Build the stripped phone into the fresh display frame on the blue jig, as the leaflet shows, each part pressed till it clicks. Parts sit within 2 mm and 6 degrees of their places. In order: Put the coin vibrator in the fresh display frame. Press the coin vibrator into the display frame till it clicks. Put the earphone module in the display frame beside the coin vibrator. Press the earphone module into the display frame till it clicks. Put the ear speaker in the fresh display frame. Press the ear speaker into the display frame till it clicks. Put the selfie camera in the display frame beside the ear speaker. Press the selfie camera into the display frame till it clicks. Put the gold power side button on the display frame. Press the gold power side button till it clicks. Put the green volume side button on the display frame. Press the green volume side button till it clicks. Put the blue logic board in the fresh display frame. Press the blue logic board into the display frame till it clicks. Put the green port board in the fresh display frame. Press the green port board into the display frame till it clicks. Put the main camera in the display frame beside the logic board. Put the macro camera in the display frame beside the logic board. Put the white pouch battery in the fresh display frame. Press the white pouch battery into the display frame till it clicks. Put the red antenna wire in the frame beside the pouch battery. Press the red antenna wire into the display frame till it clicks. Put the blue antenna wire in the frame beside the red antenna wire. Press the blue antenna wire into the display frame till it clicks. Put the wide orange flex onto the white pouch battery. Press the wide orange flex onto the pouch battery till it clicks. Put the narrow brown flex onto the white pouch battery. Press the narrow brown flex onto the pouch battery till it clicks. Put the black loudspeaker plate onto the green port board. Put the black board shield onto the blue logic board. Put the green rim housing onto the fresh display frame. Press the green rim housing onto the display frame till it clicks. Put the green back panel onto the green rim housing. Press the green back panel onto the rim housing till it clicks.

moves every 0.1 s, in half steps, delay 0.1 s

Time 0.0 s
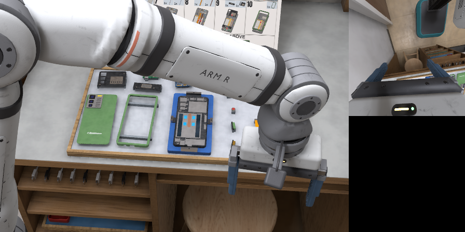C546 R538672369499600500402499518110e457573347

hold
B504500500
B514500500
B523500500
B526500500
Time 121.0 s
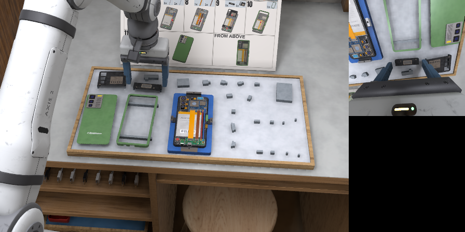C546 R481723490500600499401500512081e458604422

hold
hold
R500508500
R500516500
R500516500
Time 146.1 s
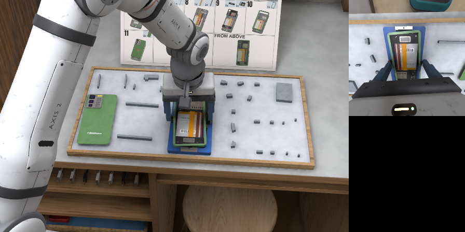C546 R508722459502600508400502500086e471593404

R500500500500500500460
R500500500500500500460
R500498500500500500490
R500500500500500500490
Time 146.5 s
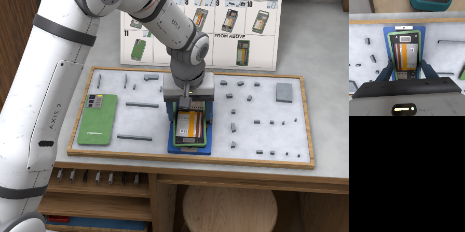C546 R508722459502600508400502500075e471593404

R500498500500502500490
R502498499499504503500
R504498500499508503500
R506498499500512504500
R506498499500510504500
R504500500496506502500
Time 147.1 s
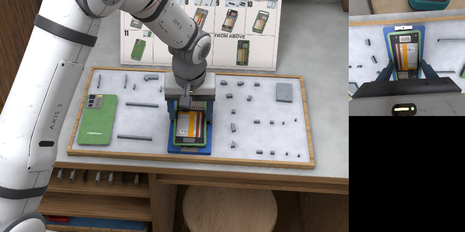C546 R508722459501600507400501505075e472593404

R503500501491502500500
R501498502489500500500
R501498502489500500500
hold
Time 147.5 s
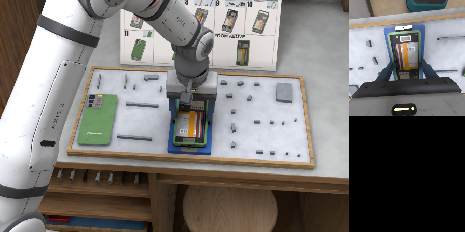C546 R509722460500600503400500507075e472595406

hold
hold
R498500501
R498502501498500501500
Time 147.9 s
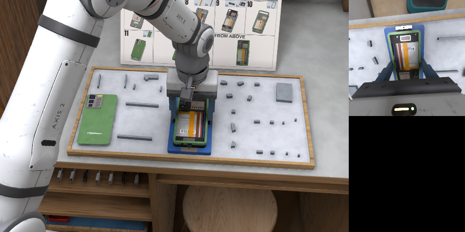C546 R509722460500600500400500507075e472595406

R499504503
R500506500
R500506500
R500506500
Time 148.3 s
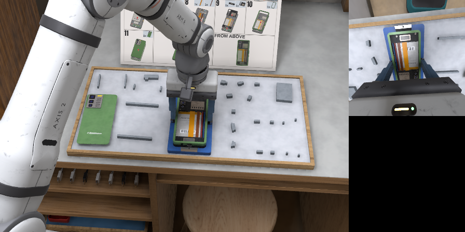C546 R509723460500600499400500507075e473596407

hold
hold
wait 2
R499500498500500500510
R499500498500500500506
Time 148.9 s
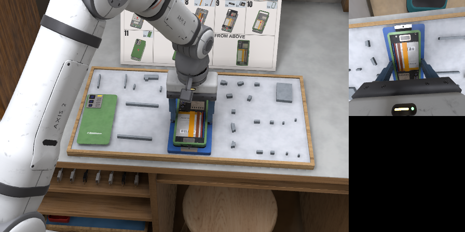C546 R509724460500600499400500507075e473597408

hold
hold
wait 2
R500498500
R500494500
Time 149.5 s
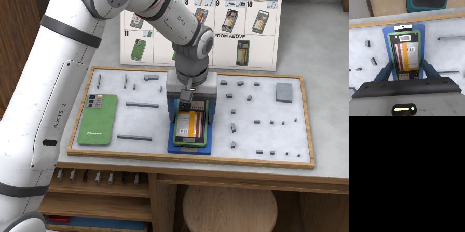C546 R509724460500600499400500507081e473596407

R500488500
hold
hold
R500500500
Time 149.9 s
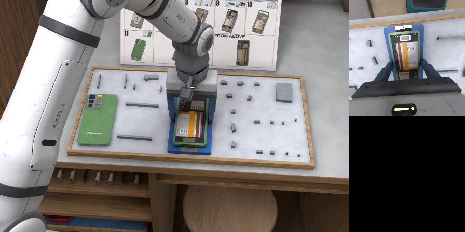C546 R509722460500600499400500507081e472596407

R500498500500500500481
hold
hold
hold
hold
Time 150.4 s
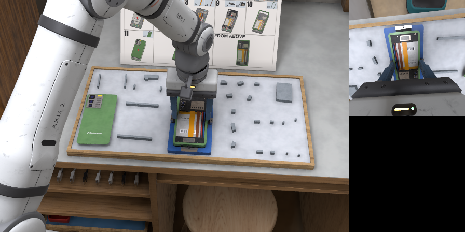C546 R509722460500600499400500507062e472596407

hold
R500504500
R500508500
R500512500
R500514500
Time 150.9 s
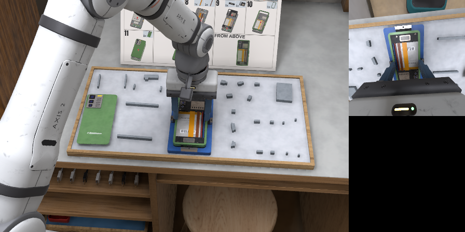C546 R509723460500600499400500507062e473596407

R499518498
R499524498
R499526498
hold
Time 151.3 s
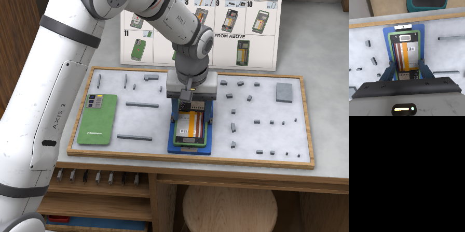C546 R509724460500600500400500507062e473596408

hold
R499506498
R496488500500500500524
R478476501
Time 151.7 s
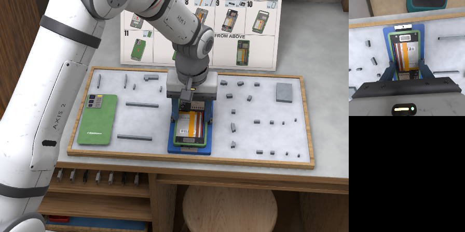C546 R509723460500600499400500507062e473596407

R454468501
R425474503500498500500
R404484506
R391490505
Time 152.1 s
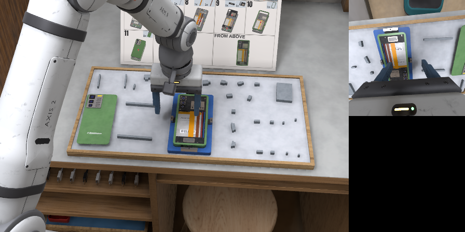C546 R498718461500600500400500506084e467592405

R386496505500498500500
R387500507
R387504507
R393508506499498503500
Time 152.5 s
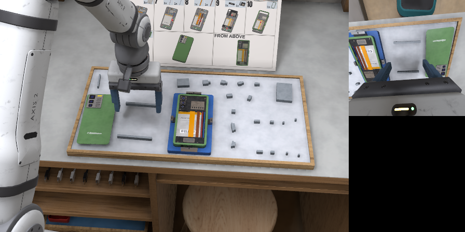C546 R475718462501600500400501505086e455588405

R401512505499496503500
R420516503
R440518503
R463518501
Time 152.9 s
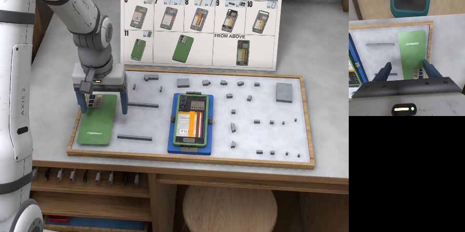C546 R456720463500600499400500504086e446587407

R483516501
R496510500
hold
hold
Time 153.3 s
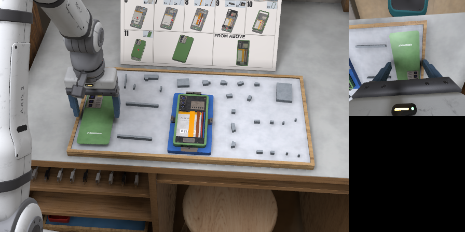C546 R453723463500600499400500504086e444588409

hold
R500510500
R500518500
R500518500
R500512500
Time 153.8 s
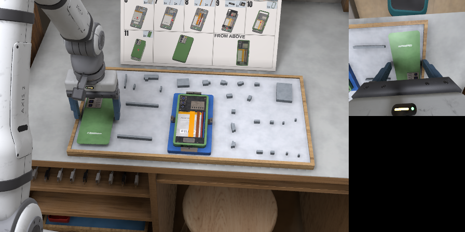C546 R452725463500600499400500504086e444589410

hold
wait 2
R500500500500500500460
R500500500500500500460
R500500500500500500460
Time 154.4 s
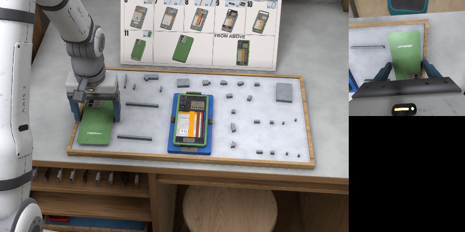C546 R452726463500600499400500504086e444590411

R500498500500500500460
R500498500500500500460
R500500500500500500490
R500496500500500500490
R500488500500500500490
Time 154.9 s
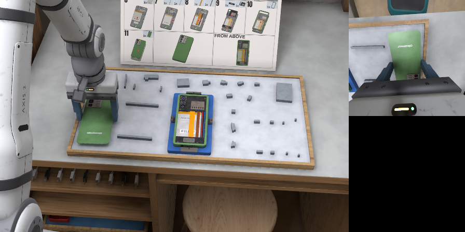C546 R452726463500600499400500504075e444590411

R510478498
R528472498
R557470496
R585474495
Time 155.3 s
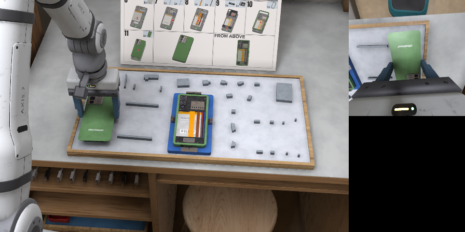C546 R455723463500600499400500504075e445588409

R604482493500502500500
R611488494
R614494495499502498500
R616498494501502497500
